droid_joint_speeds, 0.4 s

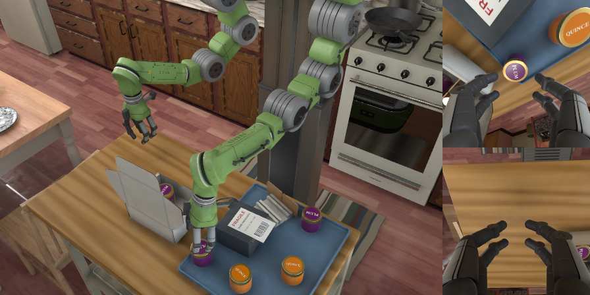R joints 16 -28 72 69 118 150 12, 426 -298 123, 0 0 -100, 0 100 0, 30, tips 18 -23 146, 18 23 146, -18 23 147, -18 -23 147. L joints -5 15 56 28 150 111 19, 636 127 114, 13 -11 -98, 64 77 0, 61, tips 18 39 146, 18 -38 147, -18 -39 147, -18 39 147. Torso joints 825. Base. Camera 1086 593 1004, -58 -47 -67, -60 80 -4

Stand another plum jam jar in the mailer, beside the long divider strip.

[0.00, 0.00, 0.00, 0.00, 0.00, 0.00, 0.00, 0.76, 0.000, 0.000, 0.000, 0.000, 0.000, 0.000, 0.000, 0.000, 0.000, 0.000, 0.000, 0.000, -0.01, 0.02, -0.33, 0.04, 0.18, -0.37, 0.16, 0.51, 0.000, 0.000, 0.000, 0.000, 0.000, 0.000, 0.000, 0.000, 0.000, 0.000, 0.000, 0.000, 0.000, 0.000, 0.000, 0.000]
